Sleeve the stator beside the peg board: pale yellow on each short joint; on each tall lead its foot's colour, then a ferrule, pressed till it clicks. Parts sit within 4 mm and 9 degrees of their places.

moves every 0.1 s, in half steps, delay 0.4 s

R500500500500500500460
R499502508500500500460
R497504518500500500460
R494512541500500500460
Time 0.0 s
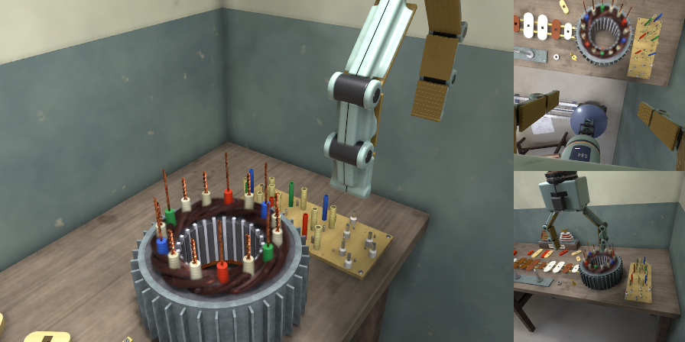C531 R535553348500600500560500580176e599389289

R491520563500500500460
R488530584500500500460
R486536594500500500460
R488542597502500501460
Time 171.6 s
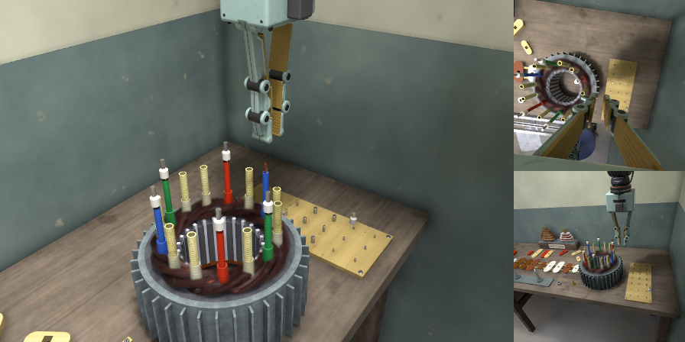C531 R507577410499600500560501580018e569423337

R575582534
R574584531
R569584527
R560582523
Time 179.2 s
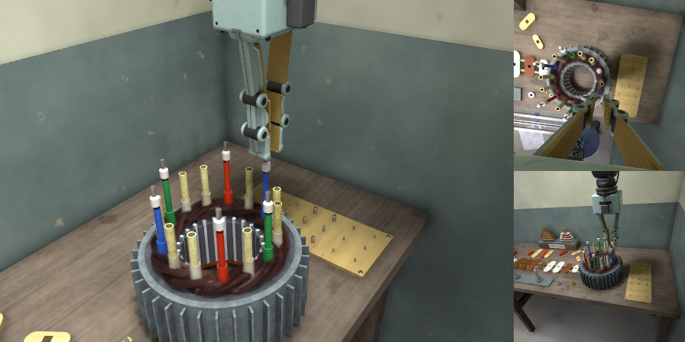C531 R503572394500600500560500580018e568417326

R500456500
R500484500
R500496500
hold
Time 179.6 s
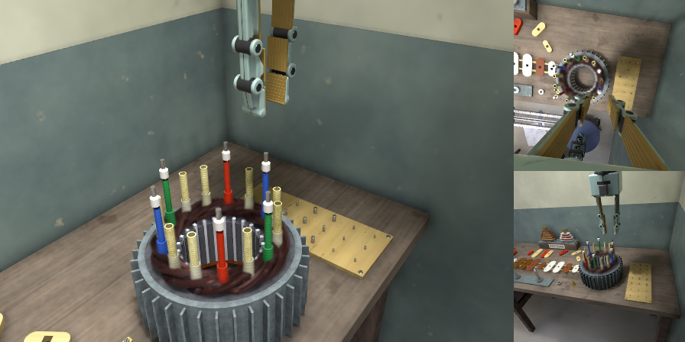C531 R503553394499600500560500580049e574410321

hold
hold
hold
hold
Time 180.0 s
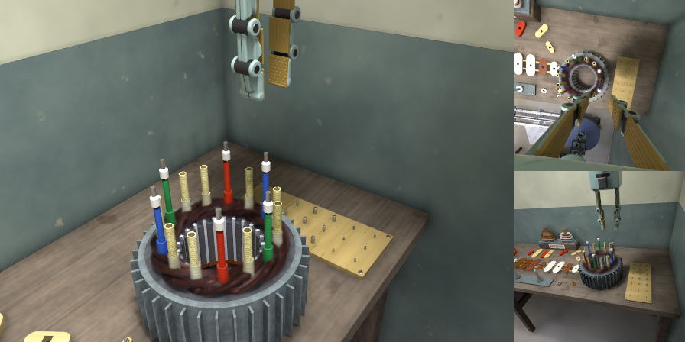C531 R503549394500600500560500580050e575409319

hold
hold
hold
hold
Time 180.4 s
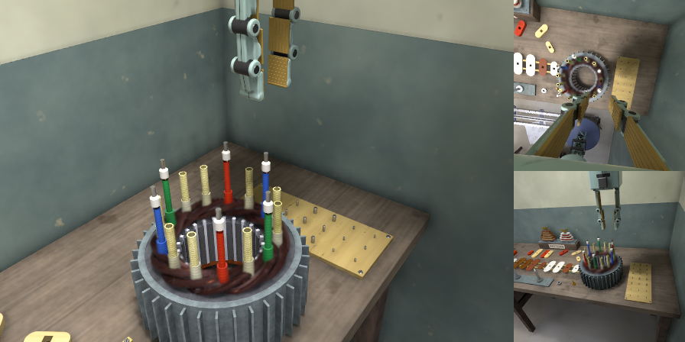C531 R503549394500600500560500580050e575409319

hold
hold
hold
hold
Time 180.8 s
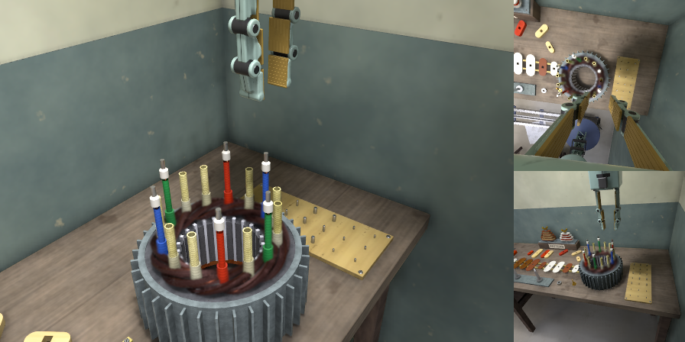C531 R503549394500600500560500580050e575409319

done
